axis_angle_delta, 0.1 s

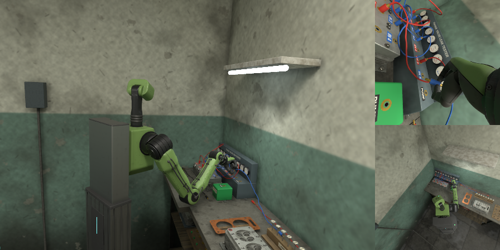R 650 -241 965, 44 -40 -80, 89 33 32, 1, tips 19 35 106, 19 57 107, 7 44 63, -10 43 56. Base. Camera -667 -1063 1513, 71 69 -16, 70 -71 5

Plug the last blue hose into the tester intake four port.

position: -0.1 -0.2 0.1; rotation: -0.04 -0.90 -0.44 0.1; gripper: 0.0; thumb: 0.2 2.3 -1.5; index: 0.5 -2.2 -1.7; middle: 0.0 0.0 0.0; ring: 0.0 0.0 0.0
base: 0.0 0.0 0.8
